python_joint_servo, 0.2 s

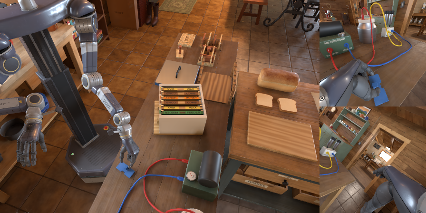R joints 75 71 -129 131 -19 -102 109, 410 -340 292, 44 -37 -82, 63 -53 57, 96, tips 15 -12 123, 21 106 124, 4 106 125, -13 107 122, -28 104 102. L joints -44 33 46 49 7 -32 7, 601 -67 60, 6 -56 -83, -99 -10 0, 24, tips 15 -19 125, 15 -74 125, 7 -44 75, -10 -40 66, -21 -39 59. Torso joints 703. Base. Camera 1060 -296 1065, -44 48 -76, 75 67 -1
right.servo_j([1.309, 1.241, -2.257, 2.285, -0.328, -1.782, 1.904])
right.gripper.move(0.096)
right.move_thumb(0.015, -0.012, 0.123)
right.move_index(0.021, 0.106, 0.124)
right.move_middle(0.004, 0.106, 0.125)
right.move_ring(-0.013, 0.107, 0.122)
right.move_little(-0.028, 0.104, 0.102)
left.servo_j([-0.765, 0.584, 0.799, 0.849, 0.119, -0.550, 0.127])
left.gripper.move(0.024)
left.move_thumb(0.015, -0.019, 0.125)
left.move_index(0.015, -0.074, 0.125)
left.move_middle(0.007, -0.044, 0.075)
left.move_ring(-0.010, -0.040, 0.066)
left.move_little(-0.021, -0.039, 0.059)
torso.move(0.703)
base.move(0.000, 0.000, 0.000)

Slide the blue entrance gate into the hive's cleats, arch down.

left.servo_j([-0.741, 0.588, 0.787, 0.803, 0.149, -0.524, 0.086])
left.gripper.move(0.023)
left.move_thumb(0.015, -0.021, 0.125)
left.move_index(0.015, -0.073, 0.125)
left.move_middle(0.006, -0.044, 0.074)
